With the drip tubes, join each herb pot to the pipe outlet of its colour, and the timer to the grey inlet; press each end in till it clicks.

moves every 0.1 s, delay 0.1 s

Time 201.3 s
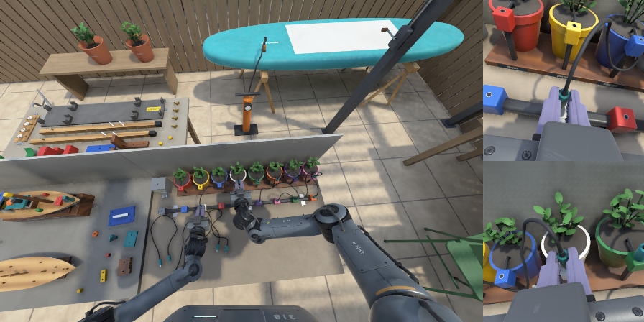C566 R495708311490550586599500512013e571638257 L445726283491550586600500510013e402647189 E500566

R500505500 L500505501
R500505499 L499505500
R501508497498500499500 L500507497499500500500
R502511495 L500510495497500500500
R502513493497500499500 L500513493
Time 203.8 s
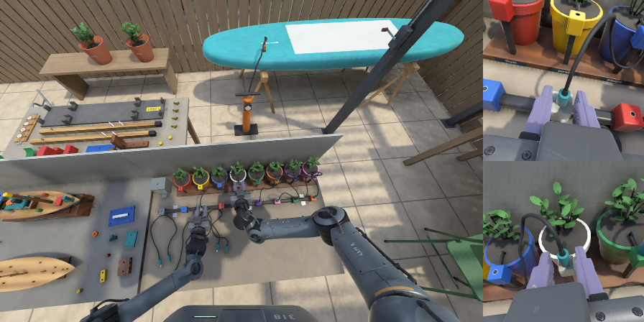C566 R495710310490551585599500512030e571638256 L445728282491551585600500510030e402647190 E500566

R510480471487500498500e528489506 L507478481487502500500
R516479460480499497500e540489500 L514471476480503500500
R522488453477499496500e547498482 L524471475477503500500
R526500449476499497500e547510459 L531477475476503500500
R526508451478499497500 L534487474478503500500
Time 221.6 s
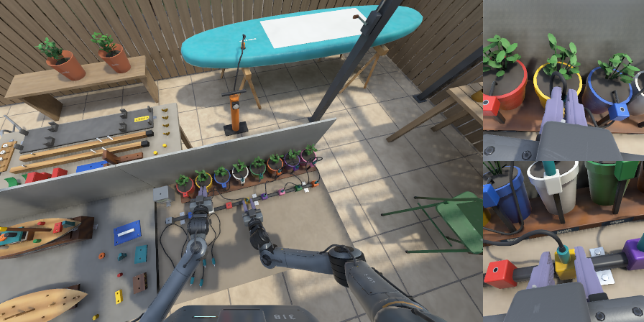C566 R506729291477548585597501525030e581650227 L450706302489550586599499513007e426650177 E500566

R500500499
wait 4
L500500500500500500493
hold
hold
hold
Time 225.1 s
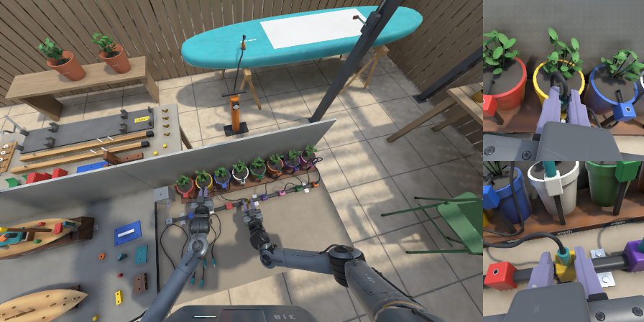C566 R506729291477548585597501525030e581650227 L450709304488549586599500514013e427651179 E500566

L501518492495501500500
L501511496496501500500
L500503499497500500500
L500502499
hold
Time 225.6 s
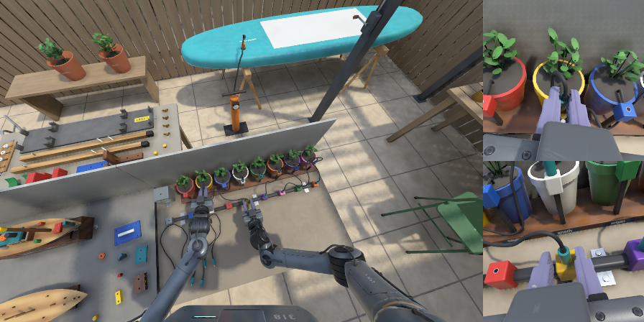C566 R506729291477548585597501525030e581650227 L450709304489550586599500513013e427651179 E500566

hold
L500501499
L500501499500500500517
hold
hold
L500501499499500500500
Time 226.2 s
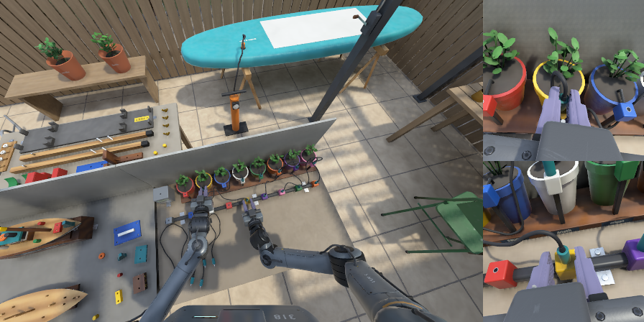C566 R506729291477548585597501525030e581650227 L450709304489550586599500513019e427651179 E500566

L500501500
R500500500
R501498499 L500499499499500500500
R503491493498501500500 L500493493496501500500
R506482487495502499500 L500485485492501499500
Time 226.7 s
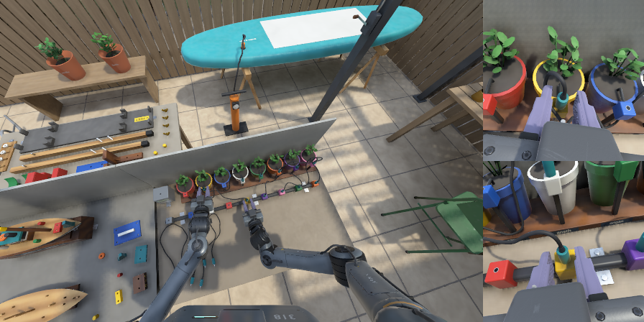C566 R507727290478549584597501525030e583650227 L450708302489553584599500513030e426651178 E500566

R515471483490503498500e532487502 L495480474484501499500e488491484
R525463484486504498500e541481504 L490480465477502499500
R534463489485505498500e545477503 L484493459474502498500
R541468492485506498500e546474502 L479510456472502498500
R547474492485506498500e548469498 L477521456472502498500
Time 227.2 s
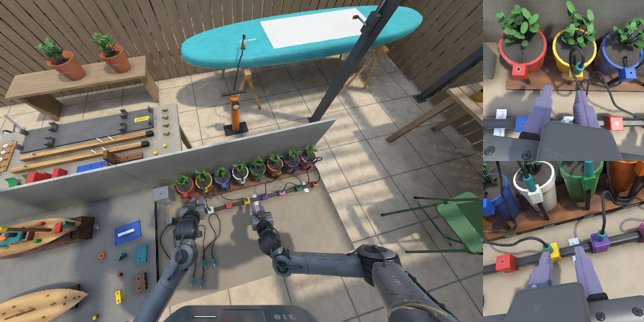C566 R522710282486570571599503517030e605639228 L443704283494582556600502509030e418645169 E500566

R549480491485505498500e549464493 L479526457473502498500
R547487489486505498500e545462489 L483528460475502498500
R544492487487505498500 L486528464477502498500
R541498487487504498500 L487528467477502499500
R539507486487504498500 L489528470477502499500
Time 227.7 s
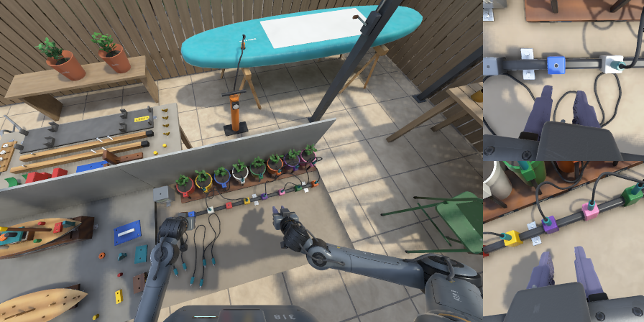C566 R546703276495586551600502507030e627620221 L434718262498599513600501504030e433646166 E500566

R536513487487504498500 L490527474478502499500
R525515489488504499500 L493522481480501499500
R514514492490503499500 L496515489484501499500
R506510496 L498507495491500499500
R501504499498501500500
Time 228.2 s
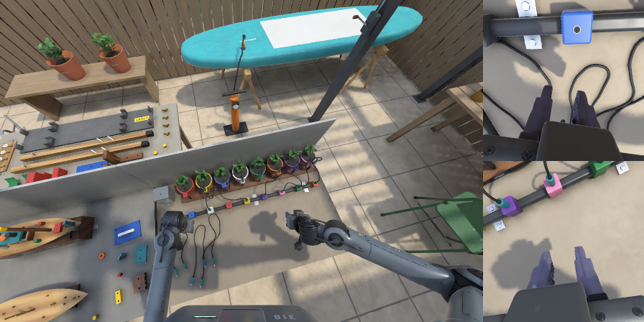C566 R559709271500594535600500501030e631616218 L431729253500598481600500502030e439651176 E500566

hold
hold
hold
hold
B499500505
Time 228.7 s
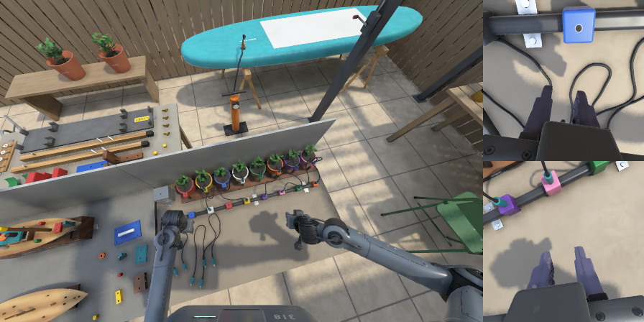C566 R559709271500594534600500500030e630617218 L431729253500598481600500502030e439651176 E500566

B497500517
B494501533
B491501548
B489501559
B488500566
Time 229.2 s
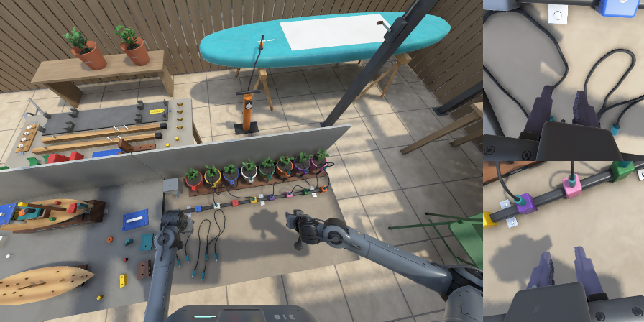C566 R558709271500594534600500500030e630617218 L431729253500598481600500502030e439651176 E500566

B487500567
L500500500 B488501564
B489501558
B492500547
B494500532
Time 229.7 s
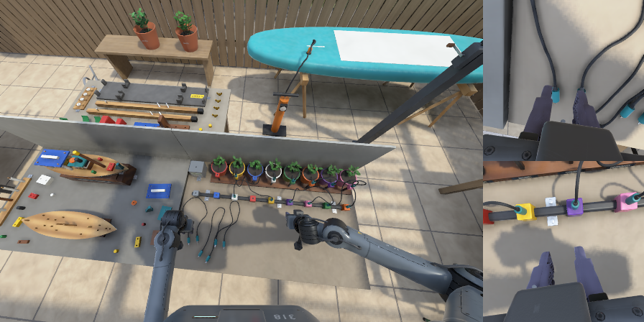C566 R558710271500594534600500500030e630617218 L431728253500598481600500502030e439651176 E500566

B497500515
hold
hold
hold
hold
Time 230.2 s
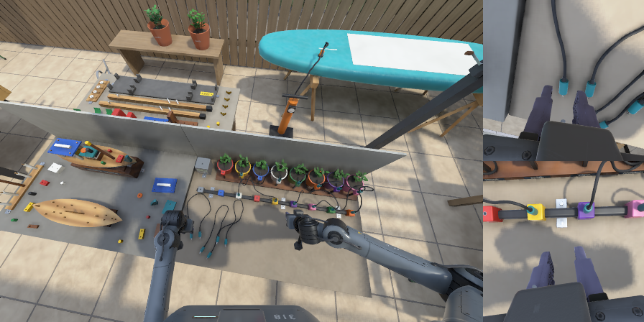C566 R559709271500594534600500500030e630617218 L431729253500598481600500502030e439651176 E500566

L500509495493498500500
L501518491485497499500
L502522491482497499500
L502521491482496499500
L500516493486497499500
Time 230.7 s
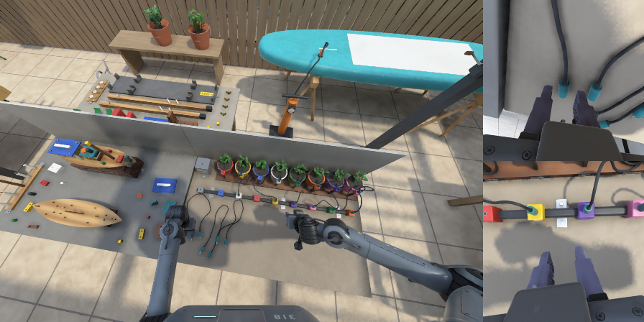C566 R559709271500594534600500500030e630617218 L431737249503591458600500507030e439654188 E500566

L500510497491498500500
L500506499496499500500
L500504499
hold
hold
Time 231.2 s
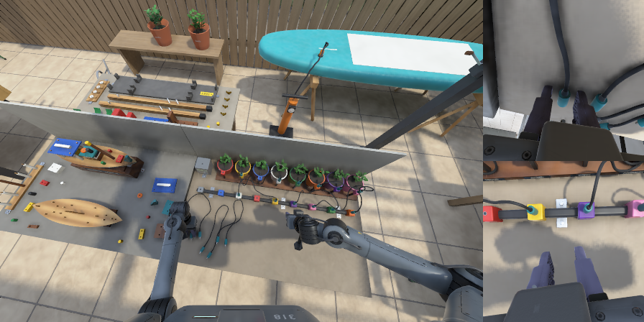C566 R559709271500594534600500500030e630617218 L431741248505587451600500509030e438655193 E500566

L500500500500500500470
hold
hold
hold
hold
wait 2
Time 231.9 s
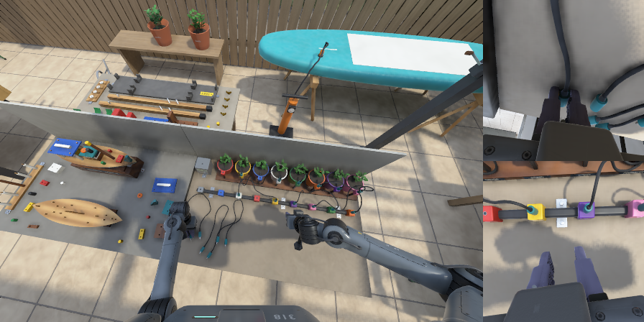C566 R559709271500594534600500500030e630617218 L431741248505587450600500509013e438655193 E500566

hold
L501493504505500501500
L501486510511500501500
L502479518518500501500
L503474527524500502500
L504473533527500502500
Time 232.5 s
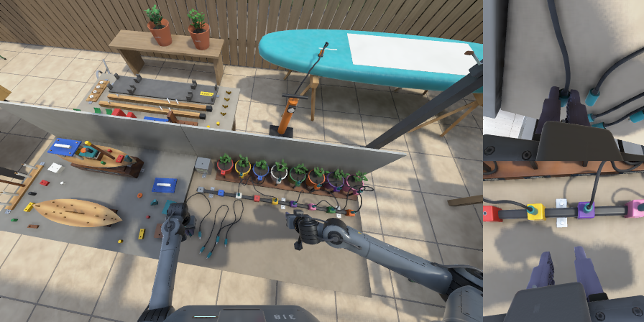C566 R559709271500594534600500500030e630617218 L432733254503595470600500509013e440653183 E500566

L504475536527501502500
L505478539527500502500
L505480542527500502500
L506482543526500502500
L506485544527501502500
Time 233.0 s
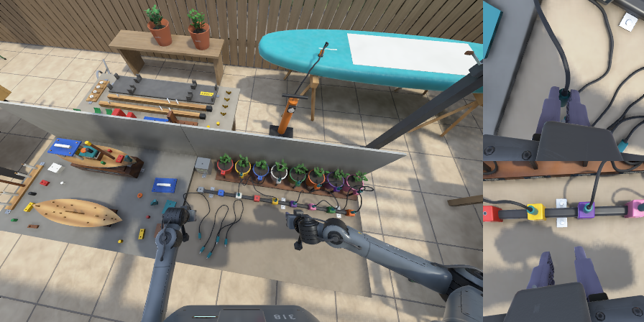C566 R559709271500594534600500500030e630617218 L435721275499598520600500508013e433650175 E500566

L507489545527501502500
L506493544527500502500
L506499543527500502500
L505504540527500503500
L504508532526500503500
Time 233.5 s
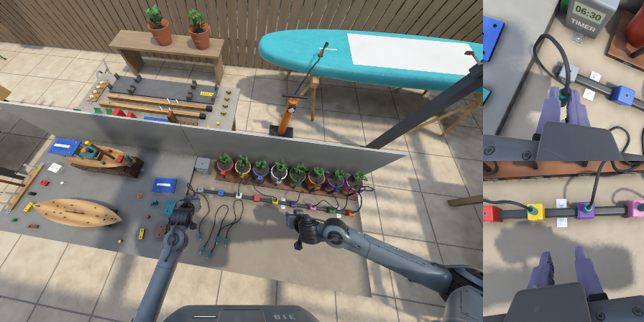C566 R559709271500594534600500500030e630617218 L438717299496576565600499507013e427651178 E500566

L502511522525500502500
L501510512518500501500
L500507505510500501500
L500504502
L500502501501500500500
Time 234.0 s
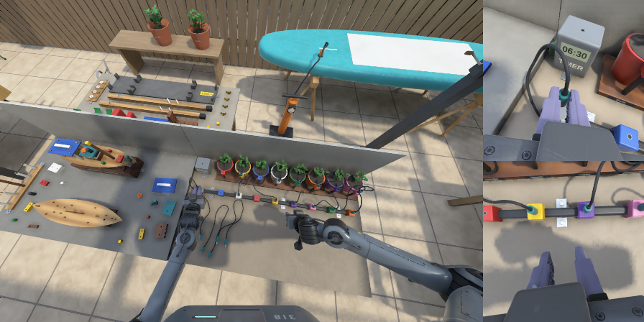C566 R559709271500594534600500500030e630617218 L439721308494550586600500507013e429652181 E500566

hold
hold
L500506499
L500512499
L500512500
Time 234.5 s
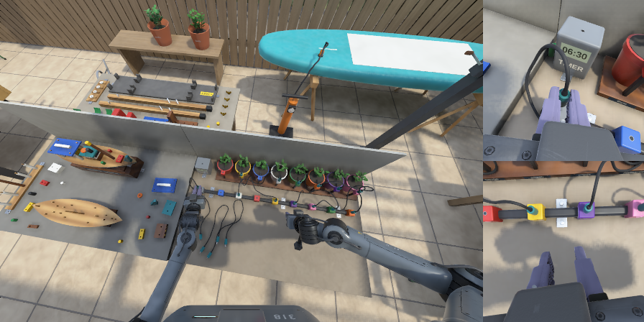C566 R558709271500594534600500500030e630617218 L439722308494550586600500507013e430652182 E500566

L500509500
L500507500
L500506500
L500505501
L500505500
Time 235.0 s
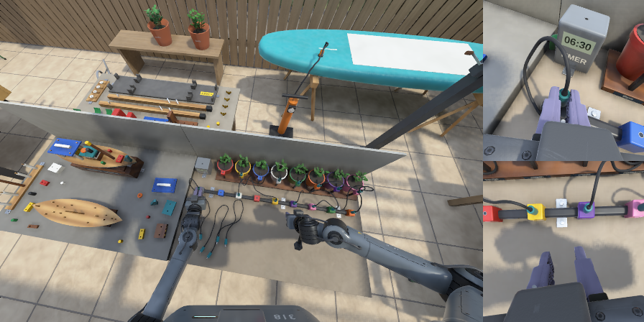C566 R559709271500594534600500500030e630617218 L439727308494550587600500507013e430653184 E500566

L500508497498500500500
L501511495
L500515493496500500500
L500518492495500500500
L500521490494500500500
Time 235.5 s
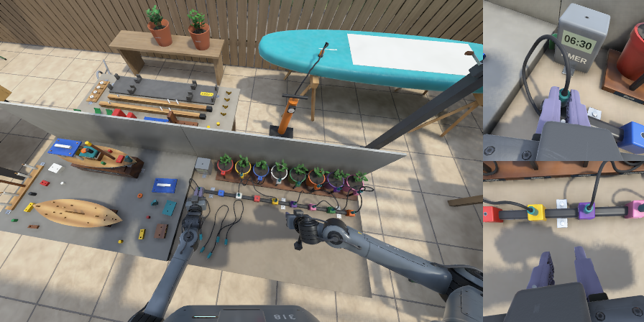C566 R558710271500594534600500500030e630617218 L439728308494549587600500507013e431653185 E500566

L501523489
hold
L500519491494500500500
L500511495495500500500
L500504498496500500500
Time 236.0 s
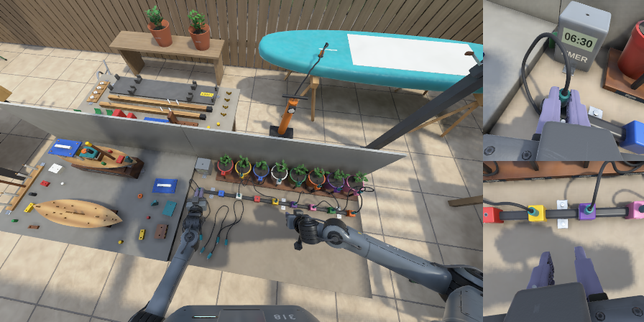C566 R558710271500594535600500500030e630617218 L439729308494548588600500507013e431653185 E500566

L500502499497500500500
hold
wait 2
L500502499499500500517
hold
hold
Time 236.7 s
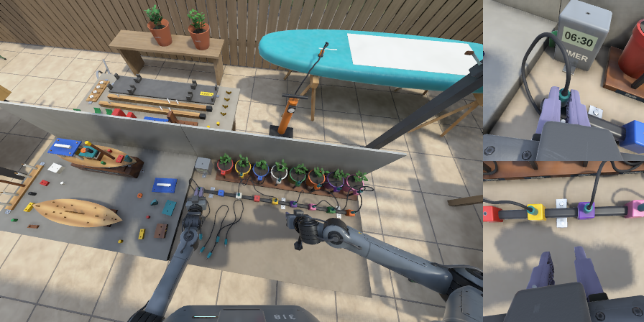C566 R559709271500594534600500500030e630617218 L439729308494550587600500507013e431653185 E500566

hold
hold
hold
L499499499
L500492493497500500500
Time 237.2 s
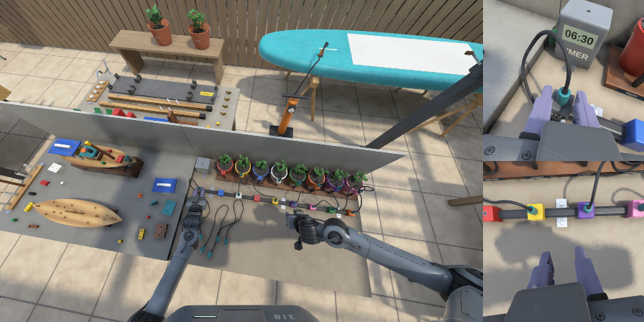C566 R559709271500594534600500500030e630617218 L439729308494550586600500507030e431653185 E500566

L501484485492500500500e491494482
L502475476483501499500e488491475
L503469469476501499500e490490474
L503471461473501499500
L505478455472502499500
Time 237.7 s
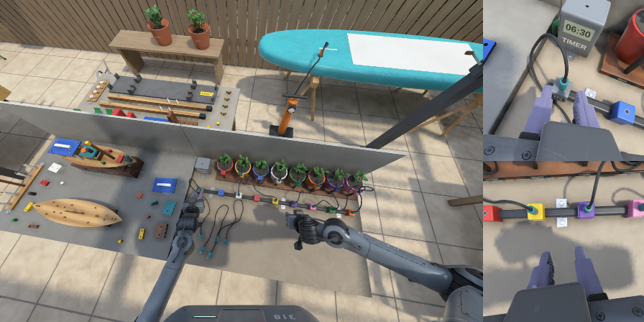C566 R558709271500594534600500500030e630617218 L440717296495573569600501506030e426649173 E500566

L505490449472502499500
L504503446473501499500
L504514445472501499500
L504522448472501499500
L504528454472501499500
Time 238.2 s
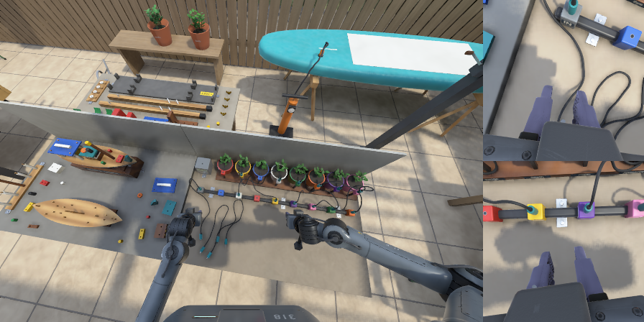C566 R559709271500594534600500500030e630617218 L443717267498597523600501503030e428646167 E500566

L504531460472502499500
L503526472476502499500
L501517484482501499500
L500509493490500500500
hold
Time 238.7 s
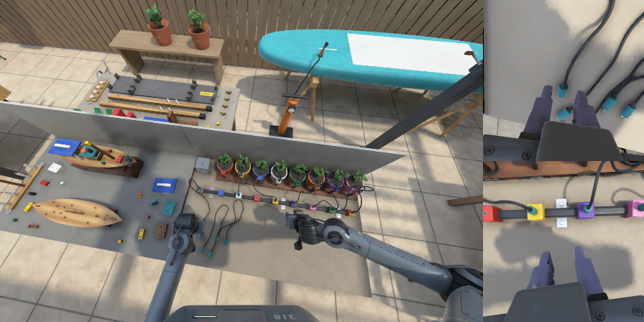C566 R559709271500594534600500500030e630617218 L444729252500598482600500500030e435650175 E500566

hold
hold
hold
hold
L501506494
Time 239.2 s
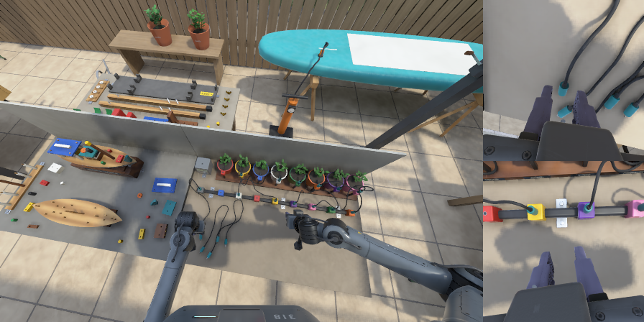C566 R559709271500594534600500500030e630617218 L444730251500598481600500500030e435650175 E500566

L501513489
L501518488
L501519491
L501516496500499500500
L500511499
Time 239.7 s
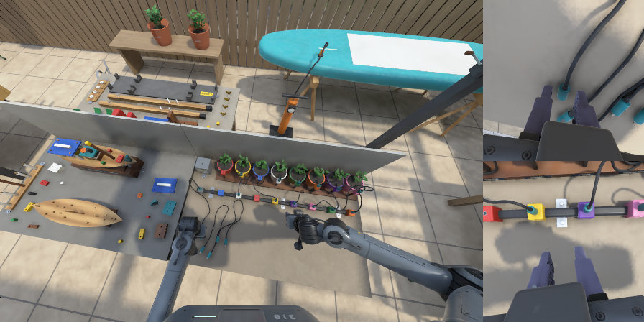C566 R559709271500594534600500500030e630617218 L445738247500598481600500501030e436650174 E500566

L500506500
hold
hold
L499500500500500500470
hold
hold
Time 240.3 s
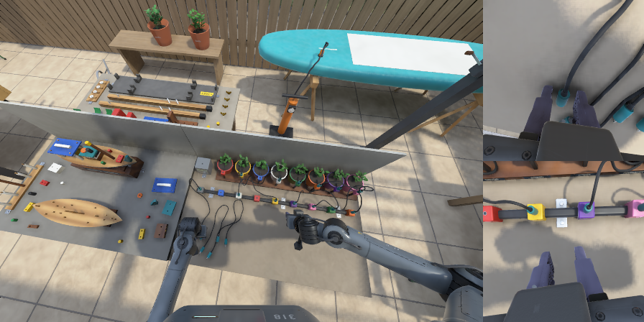C566 R559709271500594534600500500030e630617218 L444740247500598481600500501030e436650174 E500566

hold
hold
hold
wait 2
L500489508504500500500
L500478518509500500500
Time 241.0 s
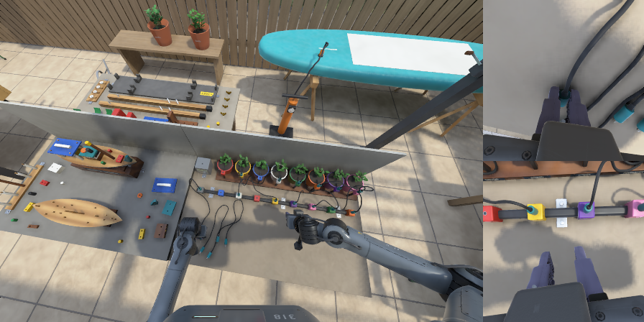C566 R559709271500594534600500500030e630617218 L444739247500598481600500501013e436650174 E500566

L499469533515500500500
L499464548519499501500
L499464556521499501500
L498466560521500501500
L499470561521500500500
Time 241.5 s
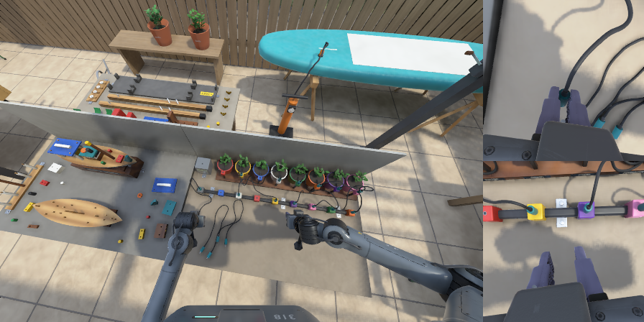C566 R558709271500594534600500500030e630617218 L444721270499599514600501503013e430650176 E500566

L499473562521499500500
L499475563522499501500
L498477565522499501500e498507526
L497480565521499501500
L499483565521499501500
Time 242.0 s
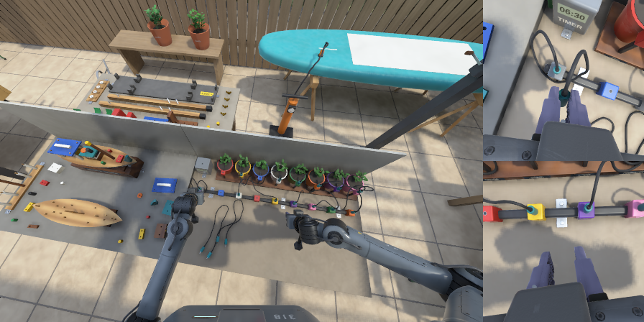C566 R558709271500594534600500500030e630617218 L443707305497586551600501504013e429654190 E500566

L498488564522500501500
L498494560522500501500
L499501549521499500500
L499506538519499500500
L499508523514500501500
